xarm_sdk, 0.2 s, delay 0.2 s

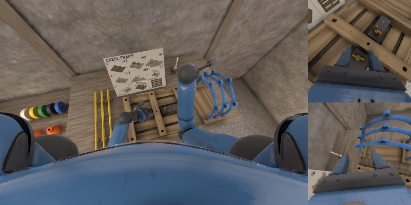R 510 -246 307, 56 -53 -64, -79 -57 -22, 66. L 384 36 64, 47 -53 -70, -75 -67 1, 52. Base. Head 0 63. Camera 94 0 773, 45 0 -89, 0 -100 0
right.set_servo_cartesian([509.6, -246.4, 306.7, -160.7, -47.5, -68.8])
right.set_gripper_position(595)
left.set_servo_cartesian([383.7, 36.3, 63.8, 179.4, -45.5, -47.8])
left.set_gripper_position(469)
base.move(0.0, 0.0, 0.0)
head.move(0.1, 63.0)

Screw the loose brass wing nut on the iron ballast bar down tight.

right.set_servo_cartesian([509.4, -246.2, 306.8, -160.7, -47.5, -68.8])
left.set_servo_cartesian([380.5, 42.2, 61.4, 179.8, -45.9, -40.2])
left.set_gripper_position(107)
base.move(0.3, -0.1, 0.0)
head.move(0.0, 63.0)
